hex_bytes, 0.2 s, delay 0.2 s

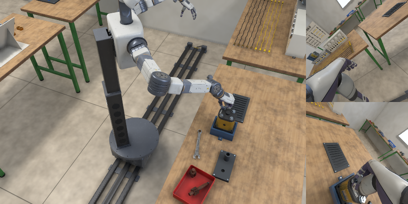R 384 1187 1069, -1 100 0, 99 0 14, 4, tips 14 34 124, 16 61 125, 6 45 63, -11 43 56, -22 41 51. L 254 1155 2055, 0 100 0, -92 0 39, 96, tips 15 10 123, 21 -103 125, 4 -104 126, -13 -104 122, -29 -103 103. Base. Camera 1372, -2 73 69, 100 3 0

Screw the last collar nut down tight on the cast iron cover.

7F58068017E1801C85FFF800800800800800800800800800800800800800800800800800800800800800000800800800800800800800800800800800800800800800800800800
